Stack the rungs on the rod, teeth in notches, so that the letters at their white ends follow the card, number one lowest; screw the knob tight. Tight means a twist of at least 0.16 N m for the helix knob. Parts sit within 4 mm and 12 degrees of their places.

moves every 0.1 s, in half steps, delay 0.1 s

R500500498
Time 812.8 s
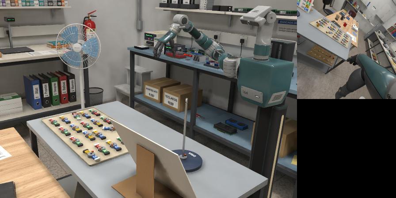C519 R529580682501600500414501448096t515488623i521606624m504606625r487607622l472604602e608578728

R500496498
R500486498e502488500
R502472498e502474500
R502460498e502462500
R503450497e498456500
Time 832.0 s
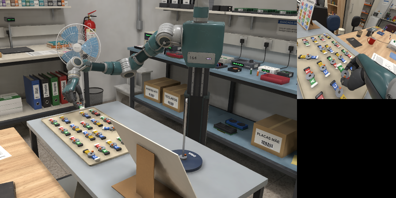C519 R423624593538591483459500409013t515526624i516565625m506544565r491540558l479540553e475598674

R598446415500496500500
R598446415500496500500m500501499r500501499l500501499
R598446415500496500500
R598446415499496499500
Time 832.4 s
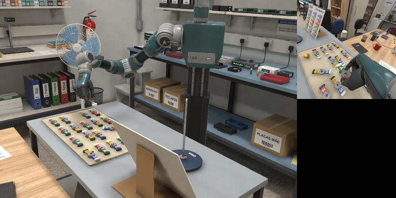C519 R442614576539591484462500408013t515526624i516565625m506544563r490541557l478541552e472598671

R600446416499496499500m500501499r500501499
R600446416499496499500e451470453
R600444416500496500500e444460443
R598444415500496500500
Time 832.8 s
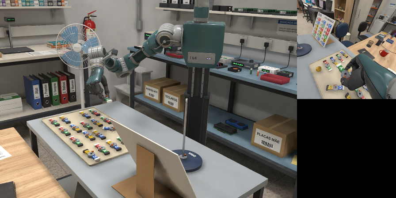C519 R462603559539591485464500407014t515526624i516565625m506545562r490542556l478541551e462592662

R598444415
R596448418499496499500
R590450426e463460405
R583452430497498500500e488498391
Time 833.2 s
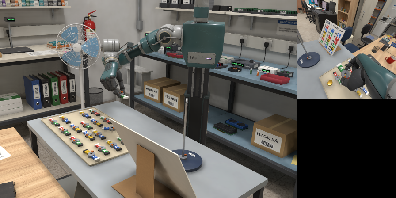C519 R481593543540591487467501406014t515526624i516565625m506545562r490542556l478541551e451581644

R584452429497498500500e511526371
R591450422499496499500e527528353
R598448418
R603446416499496499500
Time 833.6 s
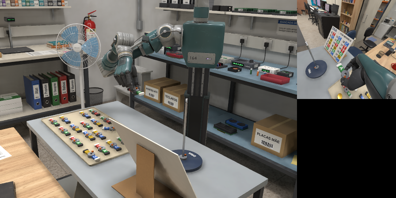C519 R498583528540591488469501405014t515526624i516565625m506545562r490542556l478541551e456585615

R603450416
R604458415
R603470416500498500500
R600484419
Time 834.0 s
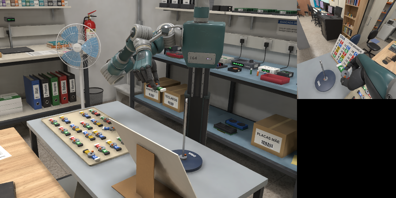C519 R518575510541591488471501404014t515526624i516565625m506545562r490542556l478541551e468583588

R584494432
R561500451
R536500473
hold
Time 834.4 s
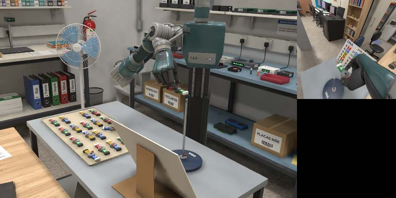C519 R533573497541591489472501404014t515526624i516565625m506545562r490542556l478541551e478581576

R506500500
hold
hold
hold
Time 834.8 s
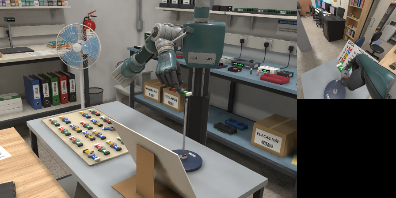C519 R534574497541591488471500404014t515526624i516565625m506545562r490542556l478541551e478582576

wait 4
R500498503
hold
hold
hold
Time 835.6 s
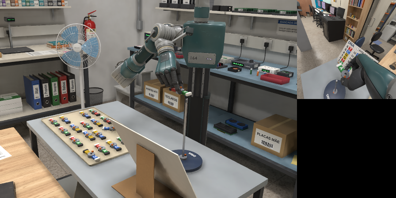C519 R533574497541591488471500404014t515526624i516565625m506545562r490542556l478541551e478582576

R511502506501500504500
R520506509501500507500
R530510513501500510500
R532514516501500510500
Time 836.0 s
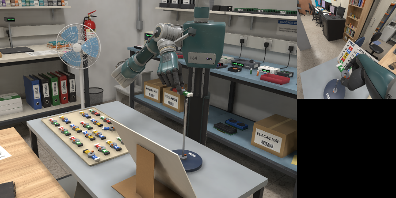C519 R536575498537592489471500404014t515526624i516565625m506545562r490542556l478541551e479581575

R528516514
R521516510501500504500
R511512506
R506508503
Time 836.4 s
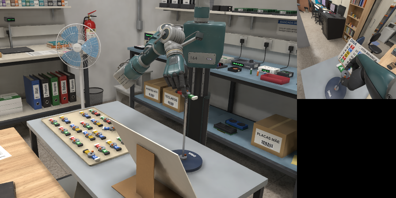C519 R540578500534593490471500404014t515526624i516565625m506545562r490542556l478541551e481583574

R501506501
R501506501
R503506503
R503506503
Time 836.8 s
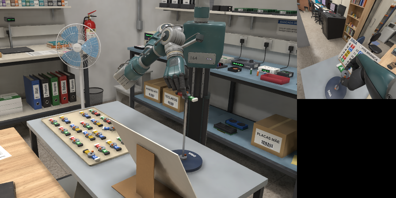C519 R540579500534593490471500404014t515526624i516565625m506545562r490542556l478541551e481583575

hold
hold
R500488500
R494472500
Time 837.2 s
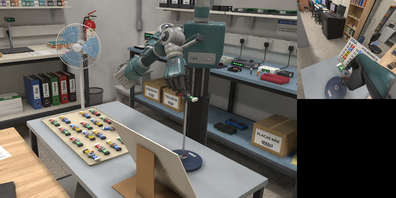C519 R540579500534593490471500404014t515526624i516565625m506545562r490542556l478541551e481583575

R480464500
R469470500
R476484501
R493492501
